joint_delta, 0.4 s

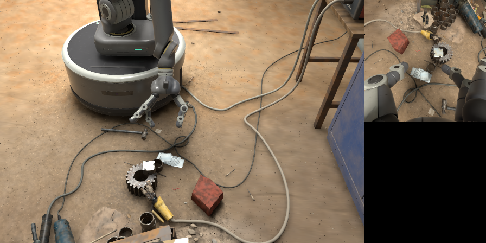R joints -51 28 -11 139 58 -34 87, 515 223 220, 68 0 -73, 1 -100 1, 80, tips 0 -53 176, 30 123 158, 0 50 178, -30 123 159. Torso joints 82. Camera 1408 290 1097, -72 0 -70, -1 100 1

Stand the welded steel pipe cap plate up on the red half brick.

R593595522467411458615501t500501500i500502498m500500500r500502498
